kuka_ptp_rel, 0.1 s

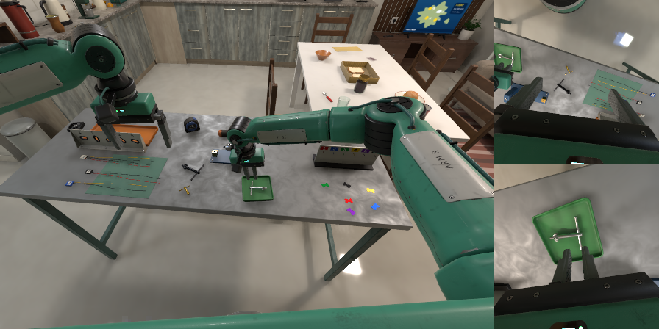R joints 86 13 -109 79 -93 79 -105, 620 -48 60, -3 -17 -98, 15 97 -17, 17. L joints 99 50 -86 112 99 -98 62, 531 230 317, 0 0 -100, 0 100 0, 110. Torso joints 719. Camera 136 -3 658, 67 -4 -74, -5 -100 0

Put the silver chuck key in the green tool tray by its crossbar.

R: PTP_REL {A1 1.28, A2 0.39, A3 0.74, A4 0.75, A5 0.89, A6 1.21, A7 -0.01}
L: PTP_REL {A1 -0.01, A2 -0.03, A3 -0.01, A4 -0.05, A5 -0.01, A6 0.00, A7 -0.02}
